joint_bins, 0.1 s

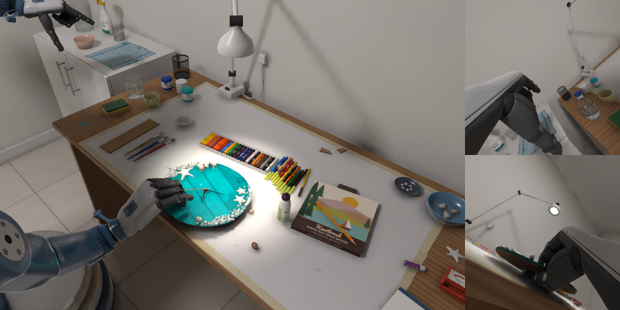R joints -23 59 -43 99 -96 -82 145, 465 -507 799, 90 -22 -37, 36 -10 93, 5, tips 22 33 179, 29 59 163, 7 59 156, -15 58 154, -39 100 155. L joints 92 81 -122 136 -9 -41 94, 622 305 1031, 47 -12 -88, -85 22 -48, 100, tips 21 16 175, 21 -148 176, 9 -62 105, -14 -57 93, -30 -55 84. Torso joints 470. Camera 37 -1117 1551, 56 53 -64, 68 -73 0

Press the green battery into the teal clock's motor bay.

126 130 128 131 130 129 127 48 128 127 127 128 141 132 128 135 132 128 136 131 128 131 128 128 128 128 128 128 128 128 187 128 128 128 128 128 128 128 128 128 128 128 128 128 128 128 128
